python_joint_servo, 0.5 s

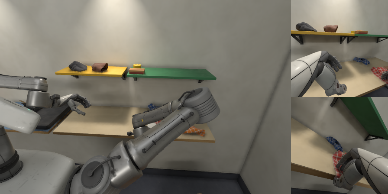R joints 117 82 -131 134 -154 70 -60, 559 -380 6, 38 -16 -91, 84 -35 41, 31, tips 15 27 134, 25 74 136, 6 75 135, -11 75 131. L joints 112 69 -83 129 -121 46 -62, 523 5 201, 17 -64 -75, -97 2 -24, 50, tips 13 -18 134, 25 -84 135, 7 -83 135, -11 -84 132. Torso joints 526. Base. Camera -193 -364 622, 91 4 -42, 5 -100 2
right.servo_j([2.035, 1.428, -2.282, 2.346, -2.681, 1.230, -1.049])
right.gripper.move(0.031)
right.move_thumb(0.015, 0.027, 0.134)
right.move_index(0.025, 0.074, 0.136)
right.move_middle(0.006, 0.075, 0.135)
right.move_ring(-0.011, 0.075, 0.131)
left.servo_j([1.954, 1.202, -1.454, 2.250, -2.115, 0.807, -1.088])
left.gripper.move(0.050)
left.move_thumb(0.013, -0.018, 0.134)
left.move_index(0.025, -0.084, 0.135)
left.move_middle(0.007, -0.083, 0.135)
left.move_ring(-0.011, -0.084, 0.132)
torso.move(0.526)
base.move(0.000, 0.000, 0.000)

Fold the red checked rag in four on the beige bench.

right.servo_j([1.966, 1.368, -2.277, 2.426, -2.829, 1.415, -0.919])
right.gripper.move(0.006)
right.move_thumb(0.017, 0.048, 0.129)
right.move_index(0.024, 0.058, 0.132)
right.move_middle(0.006, 0.065, 0.133)
right.move_ring(-0.011, 0.064, 0.131)
left.servo_j([1.954, 1.202, -1.455, 2.249, -2.115, 0.805, -1.089])
left.gripper.move(0.049)
left.move_thumb(0.012, -0.018, 0.134)
left.move_index(0.025, -0.084, 0.136)
